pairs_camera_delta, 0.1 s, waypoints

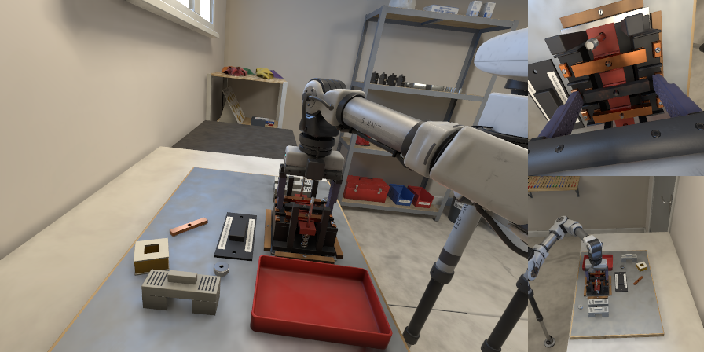R 88 62 583, -11 92 38, 99 11 1, 95. Base. Camera 364, 10 -92 -38

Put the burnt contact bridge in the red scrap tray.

position x=+0 y=-1 z=+0 rotation rx=+0.1 ry=-0.6 rz=-0.2 grip=-24 | base forward=+0 left=+0 turn_left=+0.0
